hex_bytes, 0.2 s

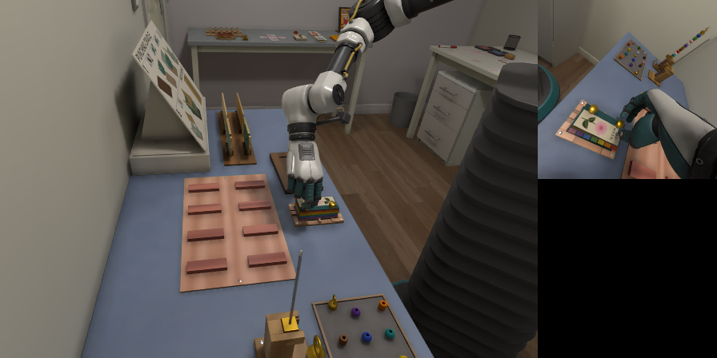R 115 483 624, -1 100 1, 13 1 -99, 17, tips 15 31 124, 24 62 125, 7 62 125, -10 40 66, -22 39 60. Base. Camera 1310, 3 57 82, 100 -5 0

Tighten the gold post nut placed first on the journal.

8098028057F7809452D44800800800800800800800800800800800800800800800800800800
